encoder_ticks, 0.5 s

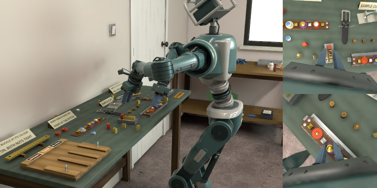R joints 82 25 -111 122 -130 55 52, 340 20 35, 22 38 -90, 85 -52 -1, 24. L joints 90 82 -101 133 -115 62 43, 397 289 125, 42 -11 -90, -25 -97 0, 23. Torso joints 404. Base. Camera -356 1813 632, 39 -88 -27, -92 -40 0
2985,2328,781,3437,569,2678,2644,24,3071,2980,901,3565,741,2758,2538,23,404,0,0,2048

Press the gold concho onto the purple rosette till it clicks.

2986,2324,781,3433,583,2685,2641,0,3074,2980,903,3565,745,2761,2536,23,403,0,0,2048
